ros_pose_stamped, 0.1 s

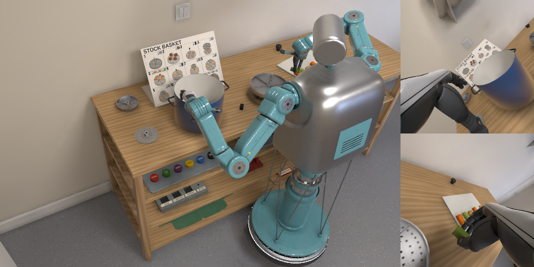R 440 -217 968, 1 -1 -100, 55 -84 1, 18, tips 15 30 125, 22 63 125, 4 63 126. L 292 520 1092, 34 -6 -94, -93 16 -34, 96, tips 15 12 123, 21 -106 124, 4 -106 125. Base. Camera -748 1096 2128, 61 -37 -70, -50 -87 3
right_pose: {position: {x: 0.4398, y: -0.2171, z: 0.9677}, orientation: {x: 0.958, y: 0.286, z: 0.003, w: 0.004}}
right_gripper: {position: 0.0177}
right_thumb: {thumb_x: 0.0151, thumb_y: 0.0303, thumb_z: 0.1247}
right_index: {index_x: 0.0216, index_y: 0.0626, index_z: 0.1255}
right_middle: {middle_x: 0.0039, middle_y: 0.0634, middle_z: 0.1256}
left_pose: {position: {x: 0.2923, y: 0.5201, z: 1.0919}, orientation: {x: -0.633, y: 0.754, z: -0.133, w: 0.112}}
left_gripper: {position: 0.0960}
left_thumb: {thumb_x: 0.0152, thumb_y: 0.0120, thumb_z: 0.1231}
left_index: {index_x: 0.0212, index_y: -0.1056, index_z: 0.1242}
left_middle: {middle_x: 0.0041, middle_y: -0.1062, middle_z: 0.1253}
base: {forward: 0.0000, left: 0.0000, turn_left: 0.000}

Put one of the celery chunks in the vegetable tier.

right_pose: {position: {x: 0.4214, y: -0.1587, z: 0.9777}, orientation: {x: 0.948, y: 0.319, z: -0.001, w: 0.000}}
right_gripper: {position: 0.0031}
right_thumb: {thumb_x: 0.0155, thumb_y: 0.0407, thumb_z: 0.1222}
right_index: {index_x: 0.0212, index_y: 0.0558, index_z: 0.1235}
right_middle: {middle_x: 0.0040, middle_y: 0.0595, middle_z: 0.1244}
left_pose: {position: {x: 0.2924, y: 0.5202, z: 1.0921}, orientation: {x: -0.633, y: 0.754, z: -0.134, w: 0.112}}
base: {forward: -0.0002, left: -0.0002, turn_left: 0.000}
